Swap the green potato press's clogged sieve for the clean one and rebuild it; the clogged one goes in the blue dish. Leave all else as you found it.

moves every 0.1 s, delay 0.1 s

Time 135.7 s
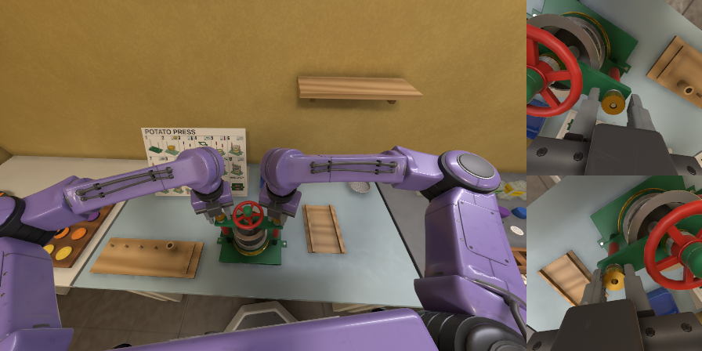C549 R509617310500600500403500525027e593566305 L467619312500600500401500486039e389572283 E494549

R500499500500482500500
hold
hold
hold
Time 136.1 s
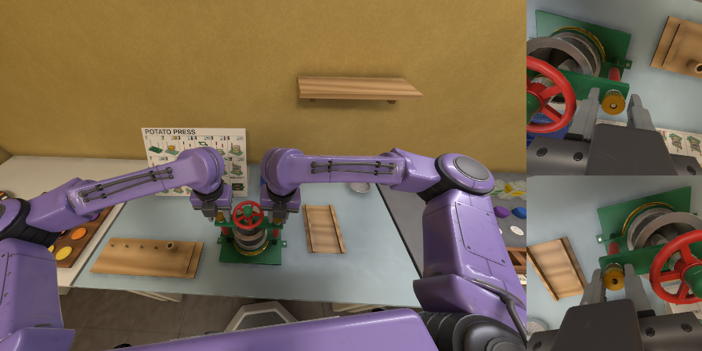C549 R509617310500600500400500509027e593567305 L467619312500600500400500502039e389573283 E494549

R500499499500502500500 L500500500500498500481
R500499499500506500500e501501500 L500500500500494500500
R500499499500519500500 L500500500500481500500
R499500500500534500500 L500500500500466500500e499490499
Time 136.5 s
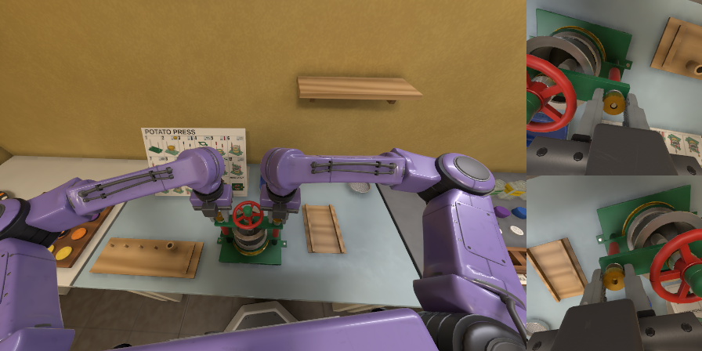C549 R509617310500600500401500512027e593567305 L467619312500600500400500498029e389573283 E494549

R500500500500551500500 L500500500500449500500
R500500500500562500500e500480497 L500500500500438500500e499483498
R500499500500568501500 L500500500500432500500
R500499500500571501500e500477496 L500500500500429500500e501480497
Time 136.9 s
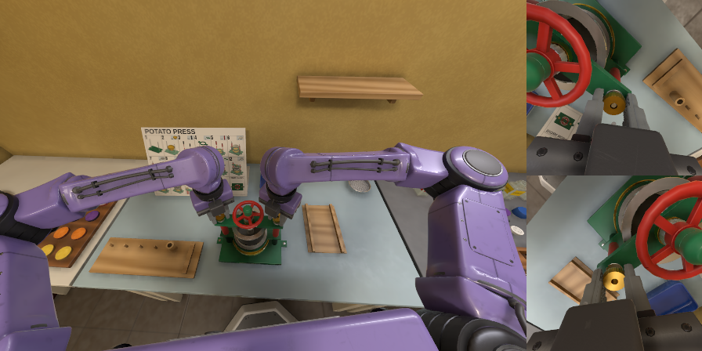C549 R509617310500600500422500562027e593562304 L467618312500600500416500446029e389568283 E494549

R500500500500572500500 L500500500500428500500
R500500500500572500500e497476495 L500500500500428500500e501479497
R500500500500572500500 L500500500500428500500
R500499500500572500500e497477494 L500500500500428500500e502480497
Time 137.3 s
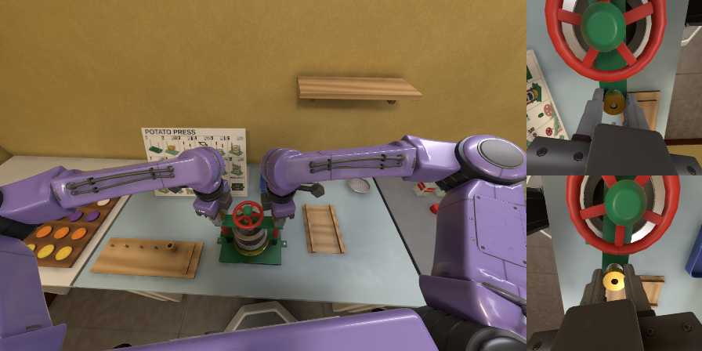C549 R509617310500600500490500600027e593555303 L468619312500600500479500402029e389562282 E494549

R500499500500572500500 L500500499500428500500
R500499500500571500500e495476493 L500499499500428500500e503479496
R500500500500571501500 L500498499500428500500
R500499500500572501500e494475490 L500498499500428500500e505477495
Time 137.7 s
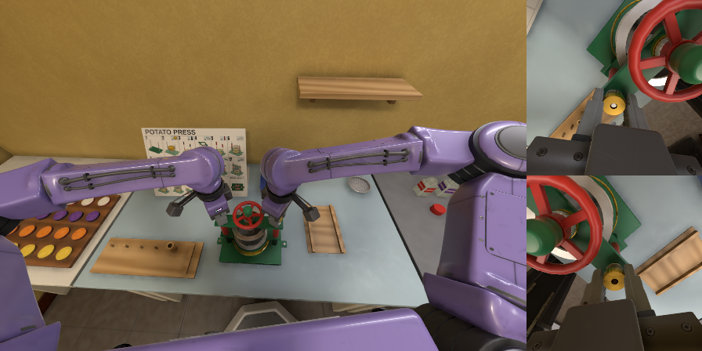C549 R509617310500600500565500576027e591547301 L468619312500600500556500417029e390555281 E494549

R500499499500572501500 L500497499500428500500
R500499499500572500500e491474489 L500496499500428500500e507475494
R500499499500572500500 L500496500500428500500e508475493
R500500500500570500500 L500497500501430500500e508476493
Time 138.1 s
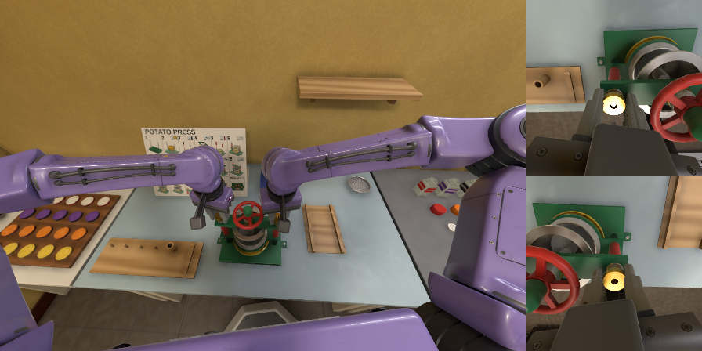C549 R509617310500600500600500497027e588536296 L467618312500600500600500493029e393545278 E494549

R500499500500563500500 L500497500501437500500
R500499500500552500500 L500497500501448500500
R500499500500534500500 L500498499500466500500
R500500500500518500500e497494496
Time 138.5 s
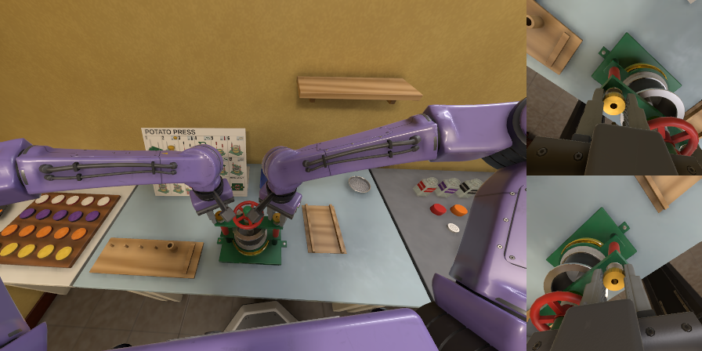C549 R509617310500600500581500442027e585530293 L467617312500600501587500549029e395539277 E494549

R500500500 L500499500500494500500
hold
hold
hold
